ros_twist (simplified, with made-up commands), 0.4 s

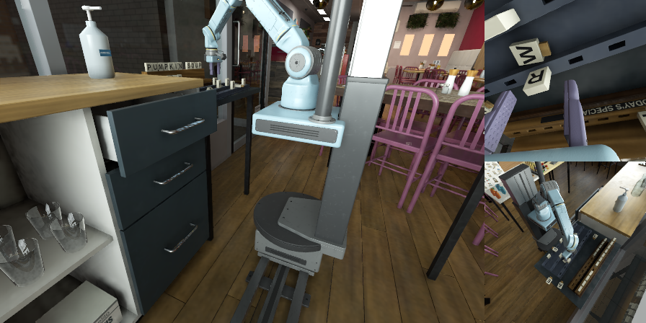R 602 -201 893, 1 0 -100, 7 100 0, 58. Base. Camera -127 988 982, 37 -83 -42, -91 -42 3

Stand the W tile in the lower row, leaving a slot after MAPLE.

twist: {linear: {x: -0.037, y: -0.035, z: -0.085}, angular: {x: 0.02, y: 0.01, z: -0.02}}
gripper: {position: 0.058}
cmd_vel: {linear: {x: 0.000, y: 0.000}, angular: {z: 0.000}}
